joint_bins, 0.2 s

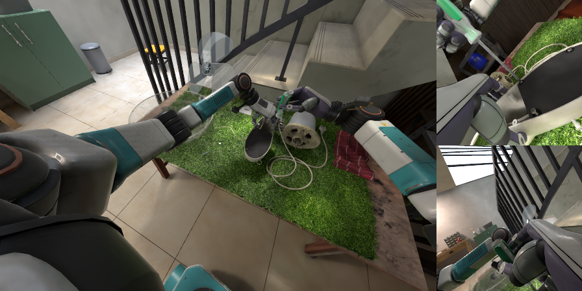R joints 75 18 -64 58 -32 58 159, 630 91 267, -58 78 -22, 74 62 26, 10, tips 17 32 122, 21 59 122, 4 56 121, -13 56 119, -27 56 107. L joints 62 24 -33 61 81 -72 -75, 697 130 94, 20 -15 -97, -14 97 -18, 71, tips 15 -7 122, 21 -96 121, 3 -89 123, -13 -87 119, -28 -88 105. Torso joints 185. Camera 174 42 544, 53 35 -77, 55 -84 0

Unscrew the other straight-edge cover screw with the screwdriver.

144 104 123 77 129 176 118 0 128 128 128 128 128 128 128 128 128 128 128 128 128 128 128 128 128 128 128 128 128 128 153 128 128 128 128 128 128 128 128 128 128 128 128 128 128 128 128
